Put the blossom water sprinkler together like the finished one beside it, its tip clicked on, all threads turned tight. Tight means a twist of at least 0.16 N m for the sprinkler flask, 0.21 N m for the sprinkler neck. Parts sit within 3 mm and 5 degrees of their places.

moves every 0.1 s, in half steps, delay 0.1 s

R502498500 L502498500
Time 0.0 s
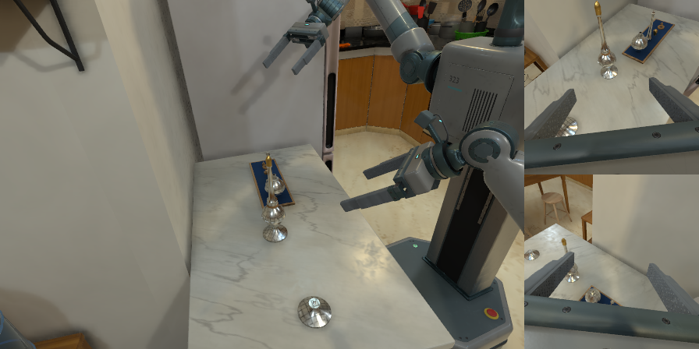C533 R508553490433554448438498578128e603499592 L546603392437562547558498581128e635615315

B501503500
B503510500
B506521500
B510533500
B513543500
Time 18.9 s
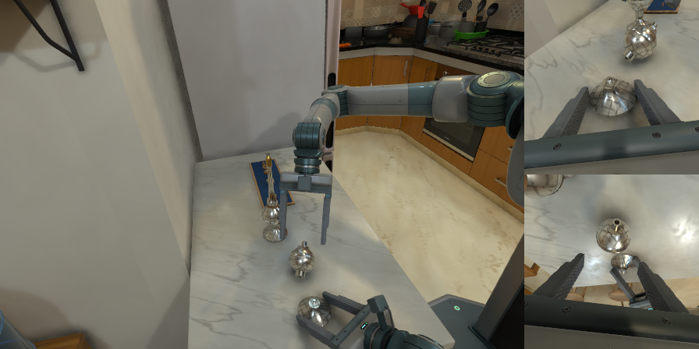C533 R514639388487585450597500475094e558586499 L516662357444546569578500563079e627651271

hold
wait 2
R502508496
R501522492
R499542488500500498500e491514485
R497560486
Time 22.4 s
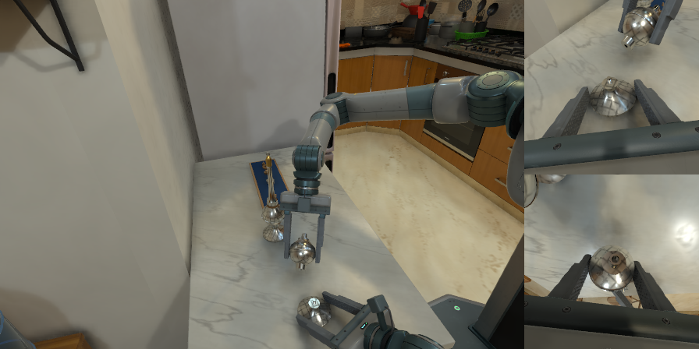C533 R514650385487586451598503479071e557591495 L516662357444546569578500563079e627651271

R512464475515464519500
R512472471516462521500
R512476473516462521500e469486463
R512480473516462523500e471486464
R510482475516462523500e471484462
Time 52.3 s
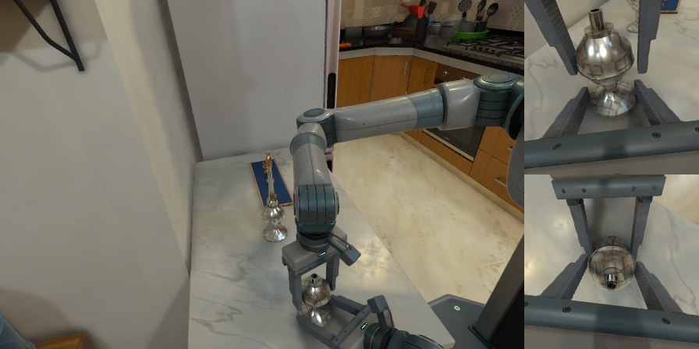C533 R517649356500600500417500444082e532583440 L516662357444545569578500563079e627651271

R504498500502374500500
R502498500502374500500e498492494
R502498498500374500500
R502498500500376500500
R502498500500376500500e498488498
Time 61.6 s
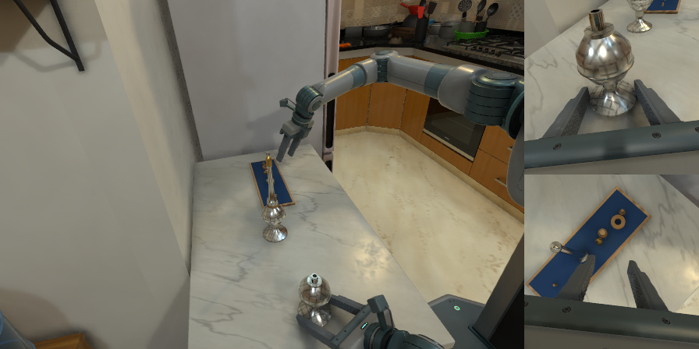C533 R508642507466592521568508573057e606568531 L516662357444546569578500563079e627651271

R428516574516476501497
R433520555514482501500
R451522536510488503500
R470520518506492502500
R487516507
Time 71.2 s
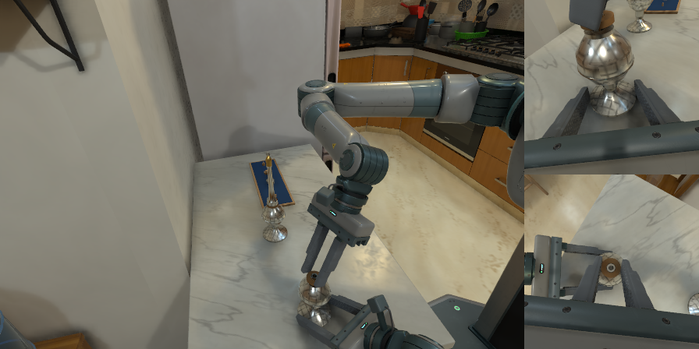C533 R516633355462589477448500585033e533569455 L516662357444546569578500563079e627651271

hold
R502498498500500500500
hold
hold
R502498500500500500504
hold
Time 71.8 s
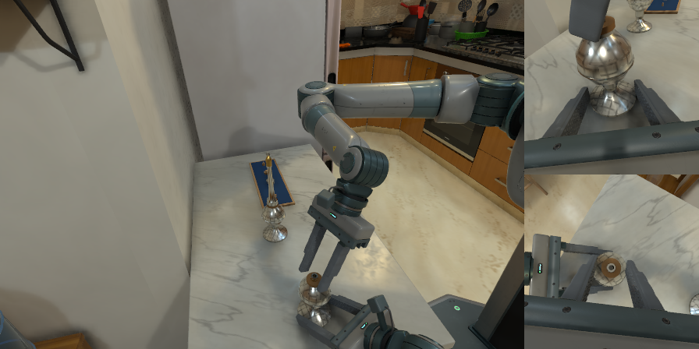C533 R516634355461589477448500585050e533569455 L516662357444546569578500563079e627651271

R502496500
R504488500
R504480500
R505468510500502500500
R506460523500506498500
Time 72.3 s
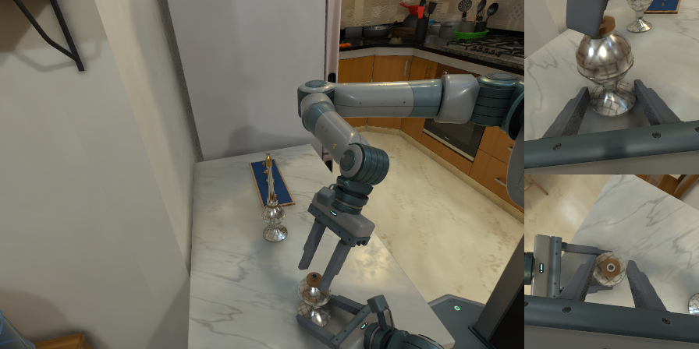C533 R516631355461589477448500585054e534568455 L516662357444546569578500563079e627651271

R510456549502510498500
R514460573502514496500
R518470602502520494500
R522482622503524492500
R525488634503528492500
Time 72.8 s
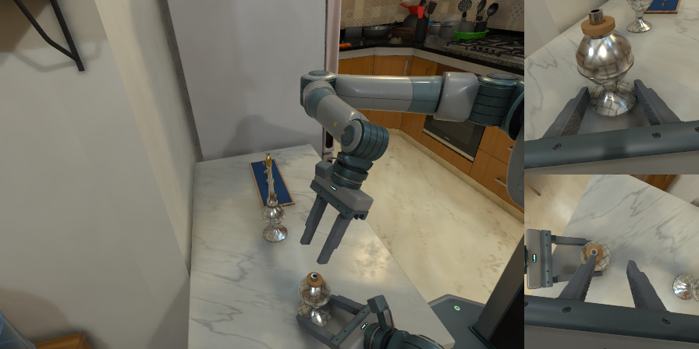C533 R519624371462591482458501591054e538564468 L516662357444545569578500563079e627651271

R525492638505528492500
R521492640505528492500
R515494640505528492496
R505492639504528494500
R497492638504528496493e574500598
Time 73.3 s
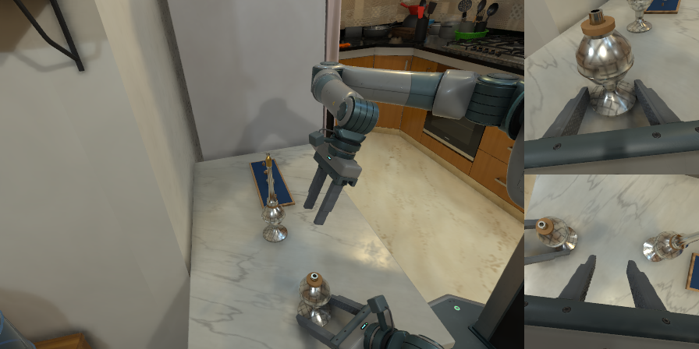C533 R522623398464593490475501597050e548564487 L516662357444545569578500563079e627651271

R487490637504528498500e579500595
R481490639502528500500e585498589
R479490639502530500500
R477490639502530502495
R477490639504528500500
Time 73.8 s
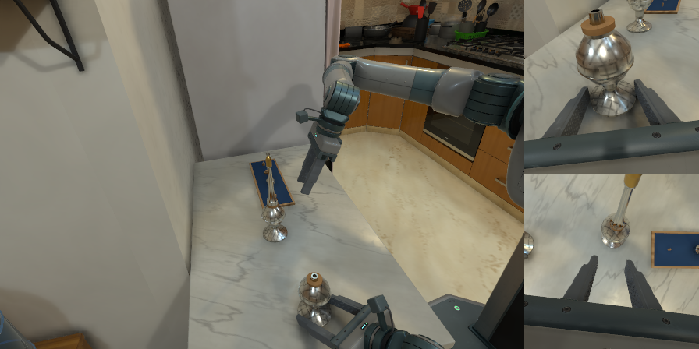C533 R518622428464593499496500600042e565564508 L516662357444546569578500563079e627651271

R475490638504528500500
R471490636502528496500
R465492632499528490500
R458492627495526484500
R452492623494526477497
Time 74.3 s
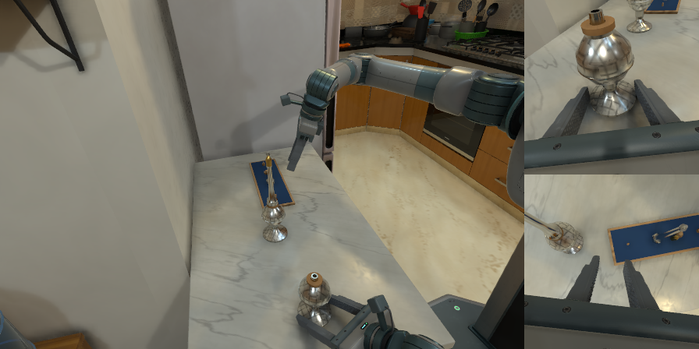C533 R512620457468594506516499599042e582566520 L516662357444546569578500563079e627651271

R448492620492526473497
R445494616490524469500
R447496610490524469500e470492479
R450500602490522473500e460490475
R457506585492518477500e458490473
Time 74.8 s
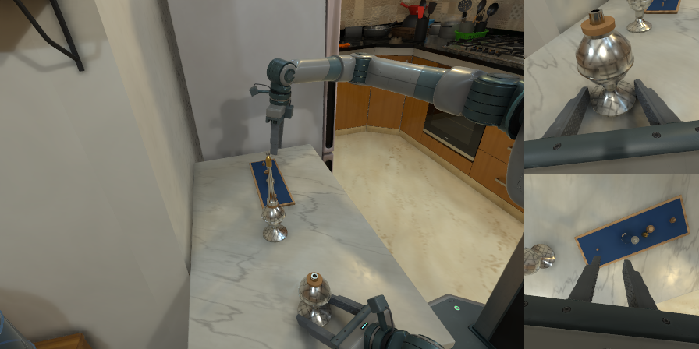C533 R500620482489599503534501594039e582566520 L516662357444546569578500563079e627651271

R467514564495514484500
R481518539499508490500
R490518519
hold
hold
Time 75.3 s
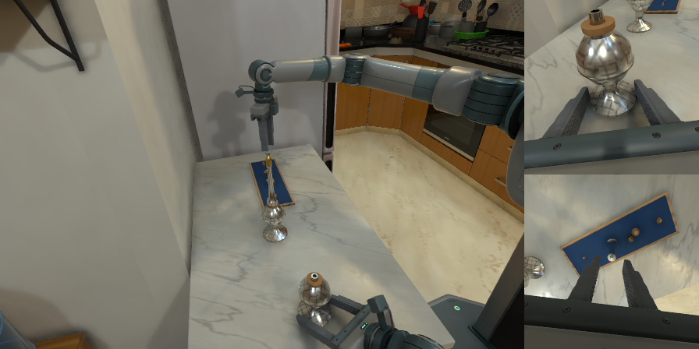C533 R494623493500600500541500591039e576565517 L516662357444546569578500563079e627651271

R502498498500502500500
hold
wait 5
R502496498
hold
hold
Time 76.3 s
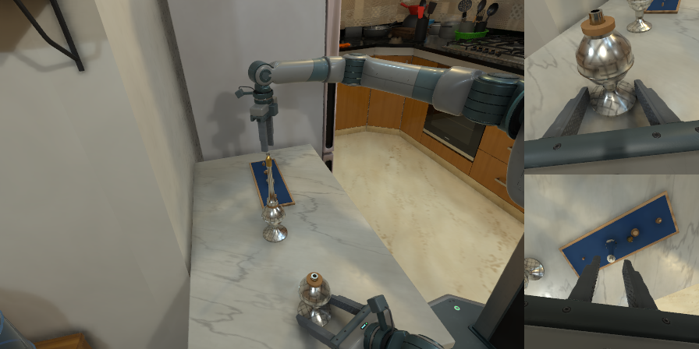C533 R494623493500600500542500591039e576565516 L516662357444546569578500563079e627651271

R502508498
R502522498
R500544498500498500500
R500562498
R500576500
R500582500
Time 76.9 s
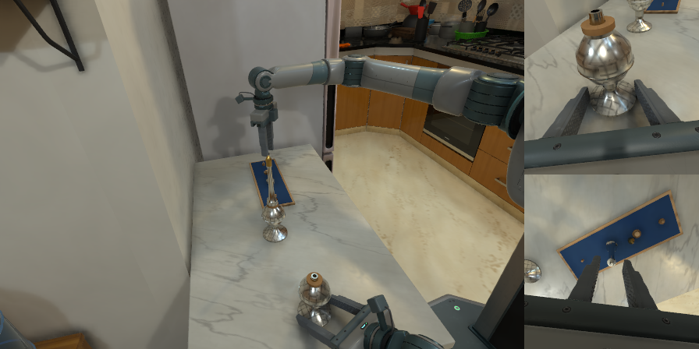C533 R494631493500600500541500591039e576567516 L516662357444546569578500563079e627651271

R502582500
R502578498
R502566498
R502552498
R502534500502500502500
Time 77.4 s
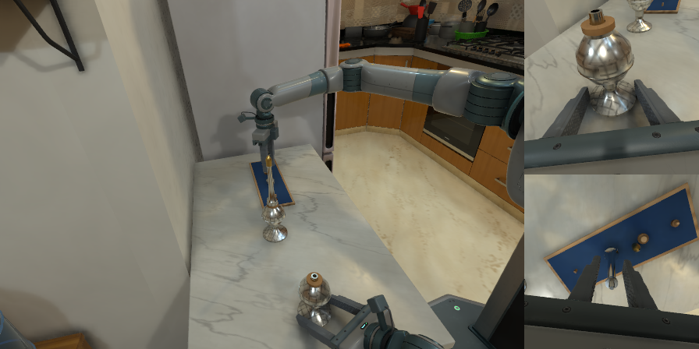C533 R494648493500600500541500591039e575571516 L516662357444546569578500563079e627651271

R502520500
hold
hold
hold
R502496498500500500461
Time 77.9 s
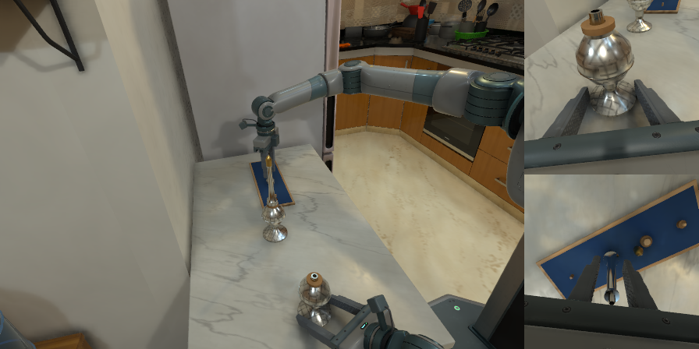C533 R494652493500600501541500591039e575571516 L516662357444546569578500563079e627651271

hold
hold
hold
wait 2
R502490498
R502482498
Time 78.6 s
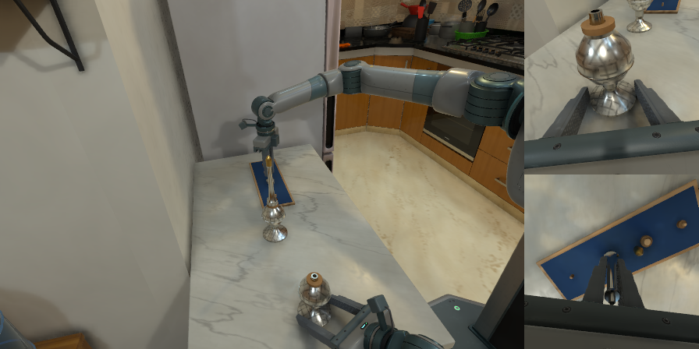C533 R494652493500600500541500591017e575571516 L516662357444546569578500563079e627651271

R504466496
R509452491500498500500
R518442473500494500500
R528438452500490500500
R542442427500484500500
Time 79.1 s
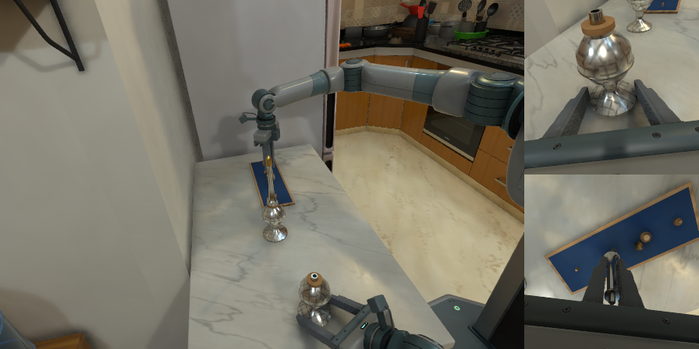C533 R495645490499600500539500592017e576570517 L516662357444546569578500563079e627651271

R556452406500480500500e506486504
R565460391498476500500e500488502
R570466381498474500500e494490498
R570468375498474498500e483492489 Le498502502
R566470373500474498500
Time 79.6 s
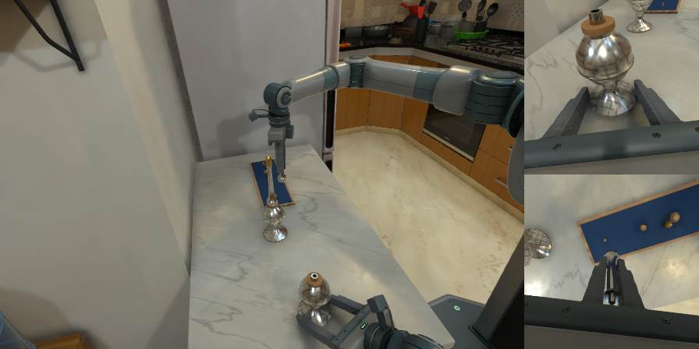C533 R507636470499600500525500597017e578568518 L516662357444546569578500563079e627650271

R559468370500474498500
R551468368498472498500
R543468363498472498500
R535468362498472498500e427484436
R529468360500472500500
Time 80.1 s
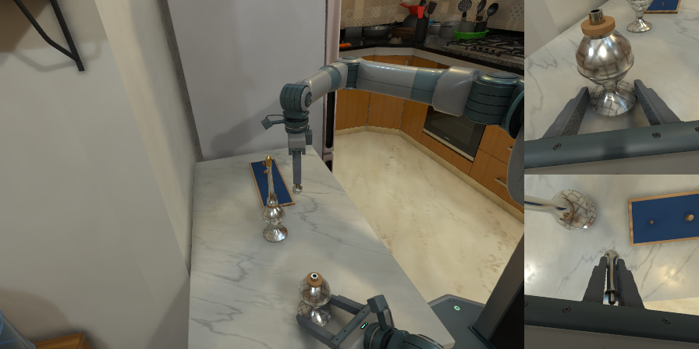C533 R517629443499600500505500600017e570566512 L516662357444546569578500563079e627650271

R527468362500472500500
R527466360498472500500
R525468362498472500500
R523466359498472500500e424480398
R517468361500472500500e427476390
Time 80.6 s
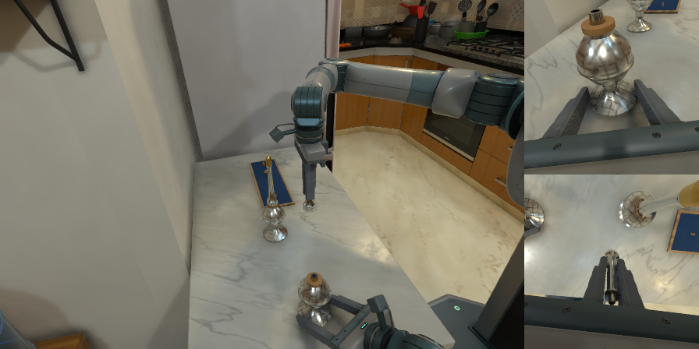C533 R523623413499600500484500599017e554563495 L516662357444546569578500563079e627651271

R507468360500472500500e430474378
R497468361500472500500e436478374
R487468361498474500500e442482369
R483468362498474500500e450482368
R481470362498474502500e459480366
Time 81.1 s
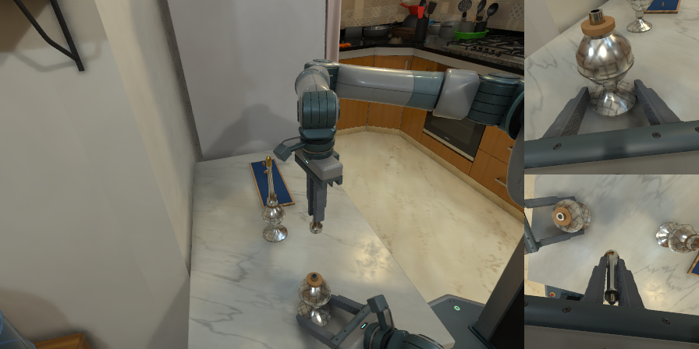C533 R522617384500600500465500594017e539557470 L516662357444546569578500563079e627651271

R480474368500474502500
R483486384500478502500
R486498405498482502500
R491514435498488502500
R495522461
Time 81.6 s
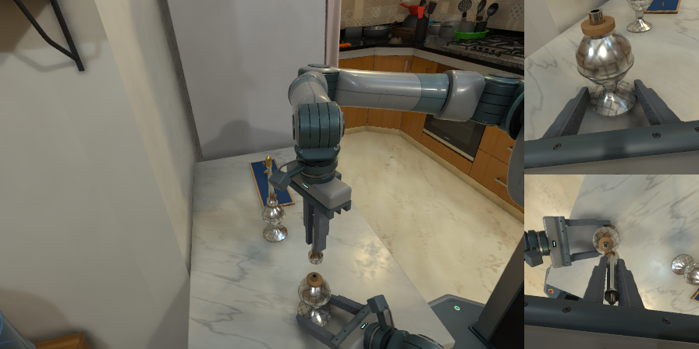C533 R518614358500600500449500586017e532555442 L516662357444546569578500563079e627651271

R499524482
R500520494
R502512498
R502504500
R502500500500498500500
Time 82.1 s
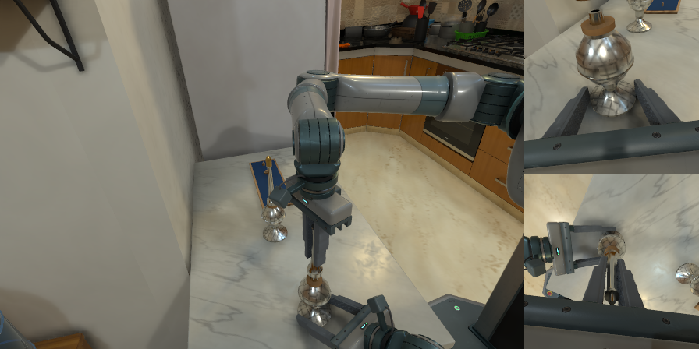C533 R518618356499600500448500586017e531557440 L516662357444546569578500563079e627651271

hold
hold
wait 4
R502498502
hold
hold
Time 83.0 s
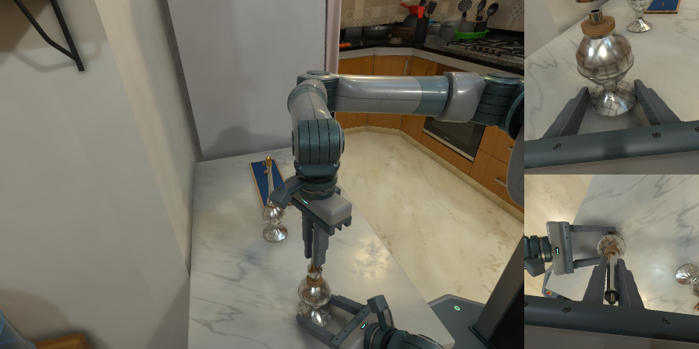C533 R517619356500600500448500585017e531558440 L516662357444546569578500563079e627651271

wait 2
R504498498
R502500498
R502504498
R502506498
R502508498
R502510498
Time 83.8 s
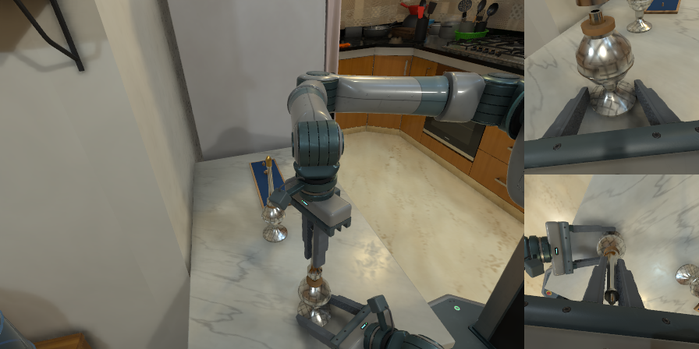C533 R517619356500600500448500585017e531558440 L516662357444546569578500563079e627651271

R502510498
R502510500
R502510500
R502510500
R502510500
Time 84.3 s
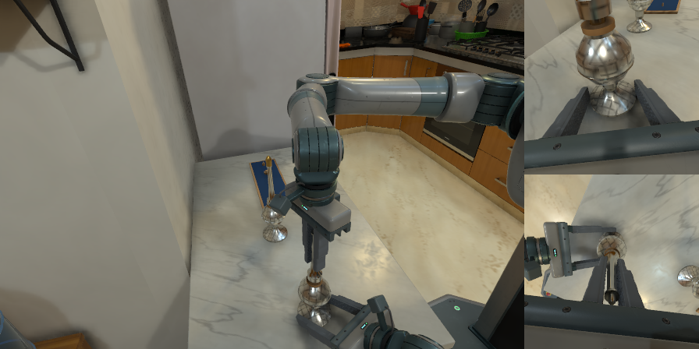C533 R517622356500600500448500585017e531560440 L516662357444546569578500563079e627651271

R502508500
R502498500
hold
hold
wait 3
R502498500500544500500
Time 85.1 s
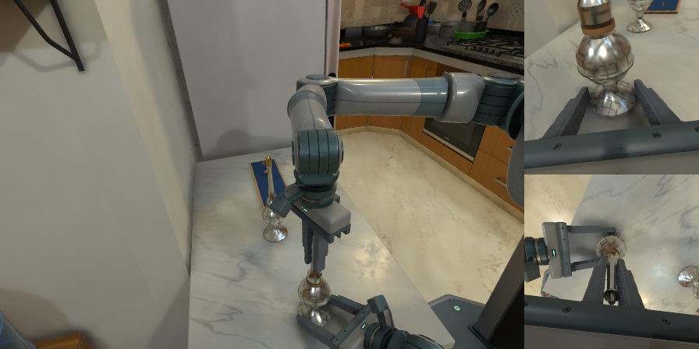C533 R517623356500600500448500585017e531560440 L516662357444546569578500563079e627651271

R502498500500586500500
R502498500500620500500e500496498
R504498500500630500500
R504498500500632500500
R504498500500632500500e500494496
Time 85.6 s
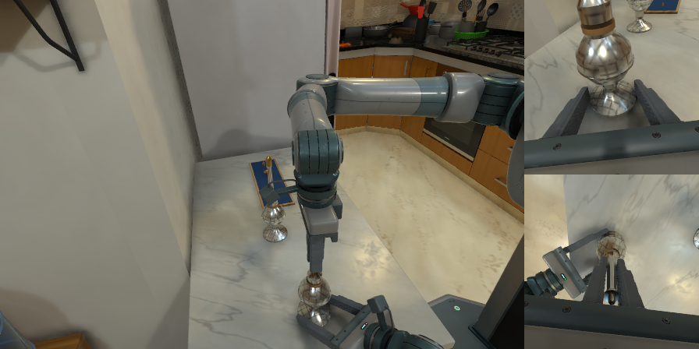C533 R517623356499600500512500599017e531560440 L516662357444545569578500563079e627651271

R502498498498632500500
R502498498498632500500
R502498498498632500500e500494498
R502498498498632500500
R502498498498632500500
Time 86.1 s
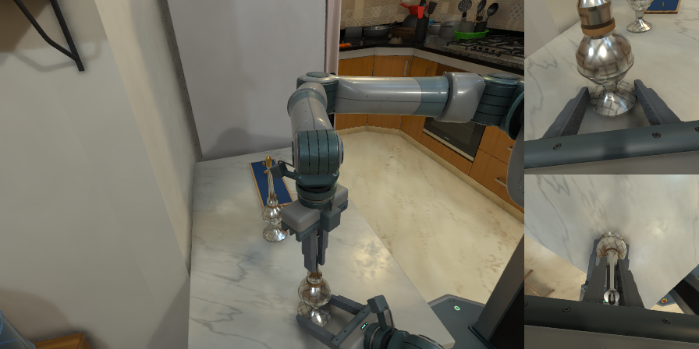C533 R517623356500600500583500555017e531558439 L516662357444545569578500563079e627651271

R502498498498632500500
R502498498500632500500e500494496
R502498498500632502500
R502498500500634502500
R502498500498634502500e500494498
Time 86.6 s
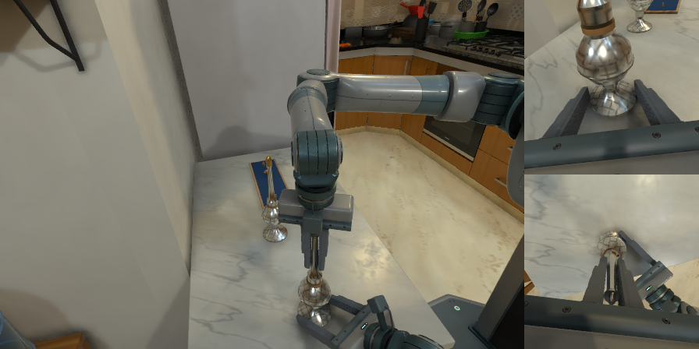C533 R518623356500600500589500455017e531556439 L516662357444545569578500563079e627651271

R502498500498632502500
R502498500500632502500e502488500
R502498500500632500500
R500498500500632500500
R502498500500632500500e500492496
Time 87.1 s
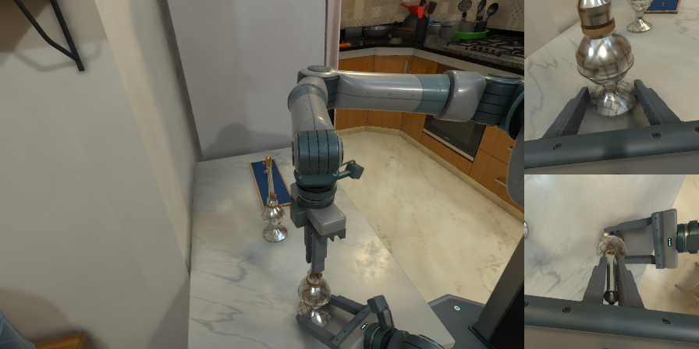C533 R518623356500600500523500403017e532555440 L516662357444546569578500563079e627651271

R502498500500632500500
R502498500500632502500
R502498500500632500500e501488492
R502498500500632500500
R502498500500626500500
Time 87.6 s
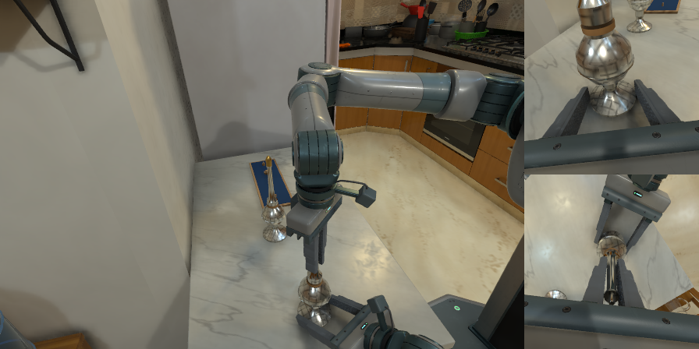C533 R517623356500600500426500433017e532552439 L516662357444546569578500563079e627651271

R502498500500590500500
R502498500500550500500
hold
hold
hold
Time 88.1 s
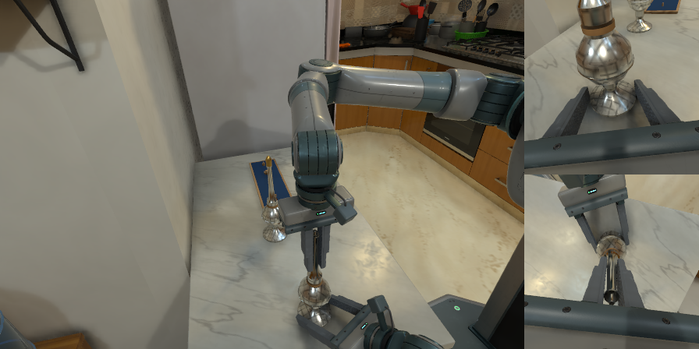C533 R517623356500600500403500476017e532551439 L516662357444546569578500563079e627651271

hold
R502498500500500500511
hold
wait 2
R502498500500474500500
R502498500500432500500e498504494
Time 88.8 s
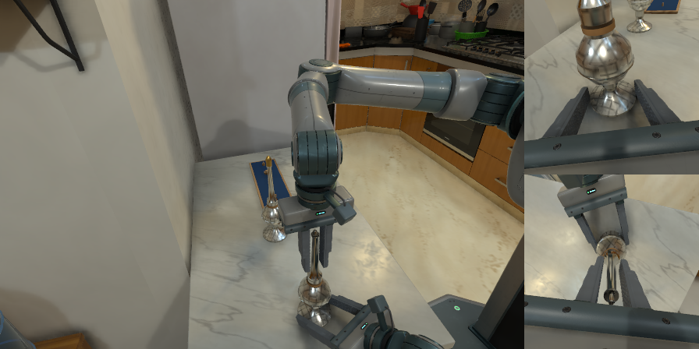C533 R517623356500600500403500476028e532551439 L516662357444546569578500563079e627651271

R502498500500392502500
R502498500500370502500
R504498500500362500500
R502498500502360500500e498512496
R502498500502360500500
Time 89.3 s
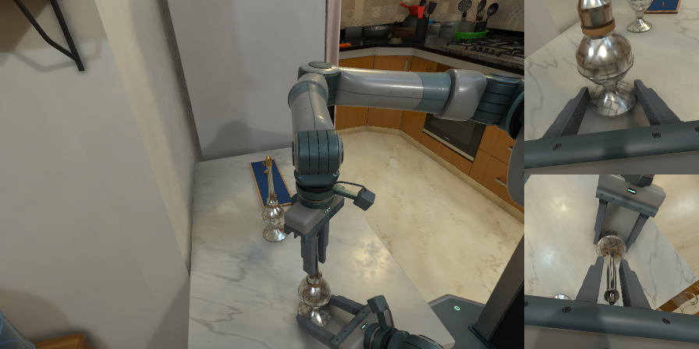C533 R517623356500600500450500414028e532554440 L516662357444546569578500563079e627651271

R502498500500362500500
R504498500500362500500e498512498
R502498500500362500500
R502498500500360500500
R502498500502360500500e498510496
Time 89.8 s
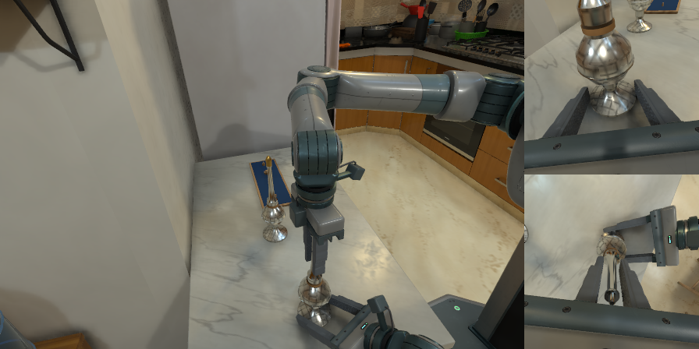C533 R517623356500600500537500407028e531555440 L516662357444546569578500563079e627651271

R502498500500360500500
R502498500500360502500
R502498500500362502500
R502498500500362502500e498508494
R504498500502362500500
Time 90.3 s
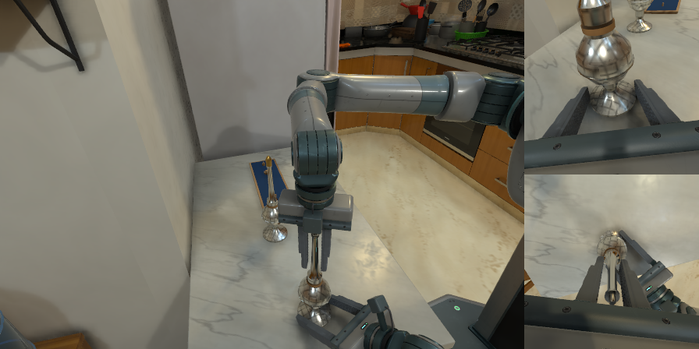C533 R517623356500600500599500483028e531558440 L516662357444546569578500563079e627651271

R504498500502360500500
R504498500500360500500e498510494
R502498498500360500500
R502498500500360500500
R502498500500360500500e498508494
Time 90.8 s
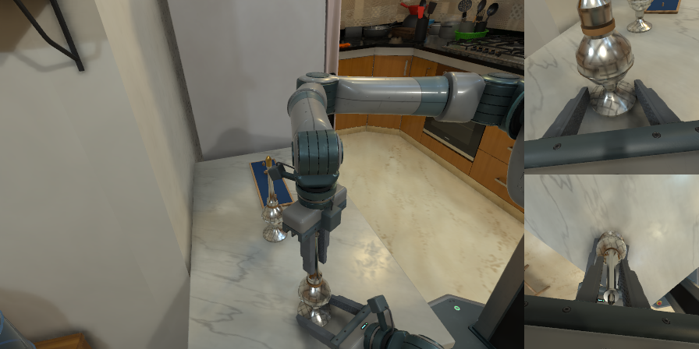C533 R517623356500600500566500575028e531559440 L516662357444546569578500563079e627651271

R502498500500362500500
R502498500500362500500
R502498500500362500500e500504500
R502498500500360500500
R502498500500360500500
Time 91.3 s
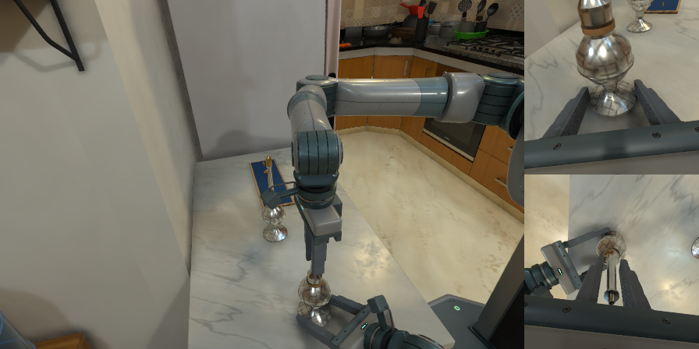C533 R517623356500600500471500596028e531561439 L516662357444546569578500563079e627651271

R502498500500360500500
R502498498500386500500
R502498498500428500500e500502500
hold
hold
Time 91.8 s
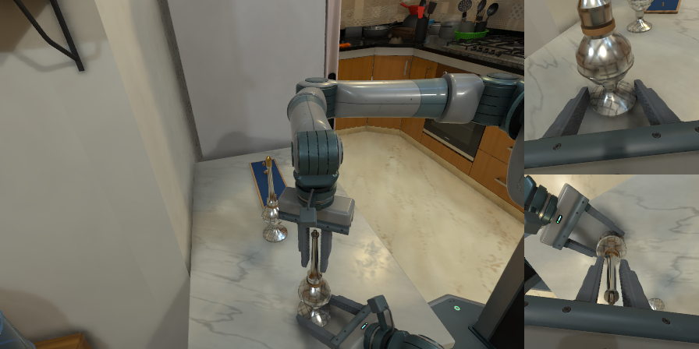C533 R517623356500600500407500538028e531562439 L516662357444546569578500563079e627651271

R504498500500500500472
hold
hold
R502498500
R502498500500524500500
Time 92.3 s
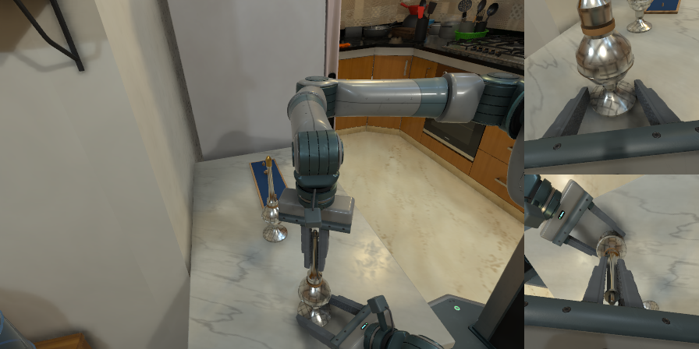C533 R517623356500600500406500535017e531561439 L516662357444545569578500563079e627651271

R502498500500568500500
R502498500500608500500
R502498500500630500500e500496498
R502498500500636500500
R502498500500638502500
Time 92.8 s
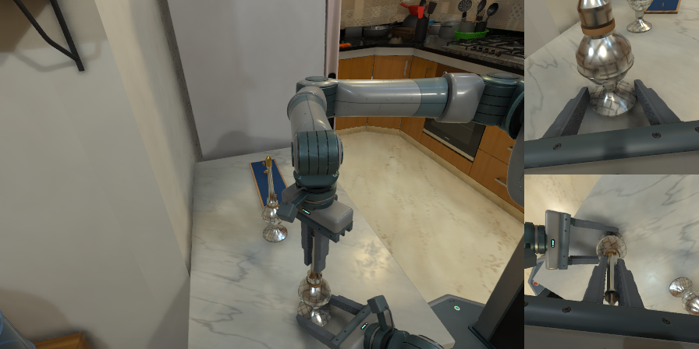C533 R517623356500600500450500587017e531561439 L516662357444545569578500563079e627651271

R502498500500640502500e500496498
R502498500500640502500
R502498500500640500500e500490496
R502498500500640500500
R502498500500640502500
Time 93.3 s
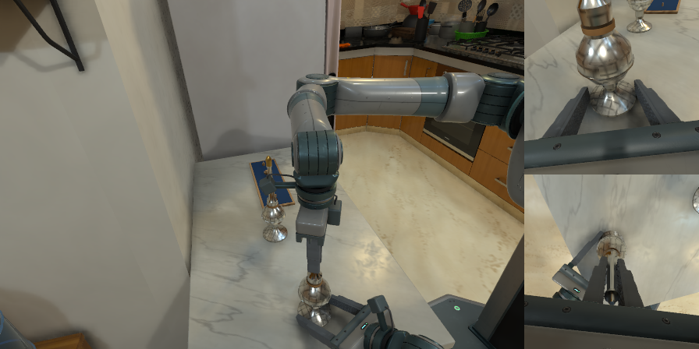C533 R517623356500600500548500588017e531559439 L516662357444546569578500563079e627651271

R502498500500640502500
R502498500500640502500e500492496
R502498500500640500500
R502498500500640502500
R502498500500640502500e500492496
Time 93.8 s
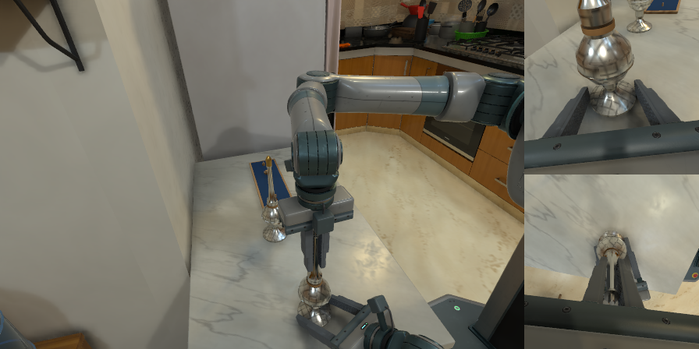C533 R517623356500600500600500505017e531558440 L516662357444546569578500563079e627651271

R502498500500640502500
R502498500500640502500
R502498500500640502500e500494496
R502498500500638502500
R502498500500638502500e500490494
